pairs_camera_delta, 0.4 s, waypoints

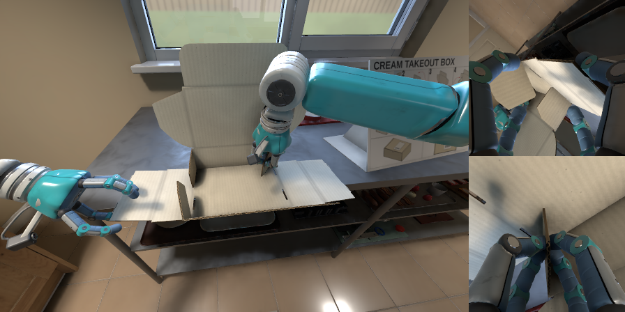R 86 12 417, 3 60 80, -21 -78 59, 1, tips 0 -7 122, 7 0 122, 0 7 122, -8 0 123. L -225 103 319, 77 43 47, -62 66 43, 76, tips 0 46 123, 44 0 123, 0 -43 123, -43 0 123. Base. Head -7 39. Camera 324, 0 -78 -63

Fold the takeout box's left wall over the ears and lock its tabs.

R: position x=+0 y=+7 z=+5 rotation rx=-0.9 ry=-0.6 rz=+0.0 grip=-1 thumb thumb_x=+0 thumb_y=+14 thumb_z=-10 index index_x=-22 index_y=+0 index_z=-16 middle middle_x=-1 middle_y=-23 middle_z=-17 ring ring_x=+25 ring_y=+1 ring_z=-18 | L: position x=+20 y=-54 z=-44 rotation rx=+1.0 ry=+3.6 rz=-4.5 grip=+1 thumb thumb_x=+0 thumb_y=-1 thumb_z=+0 index index_x=+1 index_y=+0 index_z=+0 middle middle_x=+0 middle_y=-2 middle_z=+0 ring ring_x=-2 ring_y=+0 ring_z=+0 | base forward=+0 left=+0 turn_left=-0.1 | head pan=-0.4 tilt=-0.2
